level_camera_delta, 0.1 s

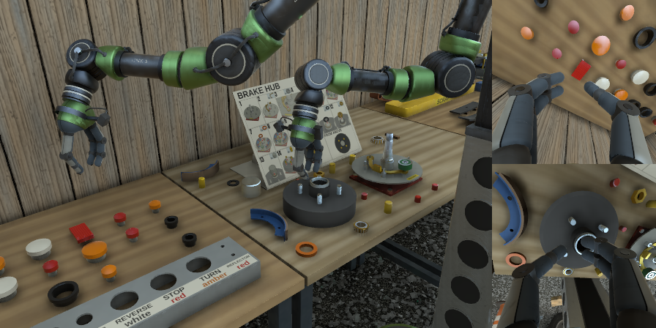R 136 494 996, 12 98 14, 53 -19 83, 22, tips 0 -20 146, 12 19 146, -12 19 146. L -391 416 923, 0 100 0, -41 0 -91, 30, tips 0 24 145, 12 -23 147, -12 -23 147. Base. Camera 618, -2 43 90, 100 5 0

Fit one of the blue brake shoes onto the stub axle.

R439530476503508500501t500500500i500500500m500500500 L500500500500500500501t500499500i500500500m500500500 B500500500
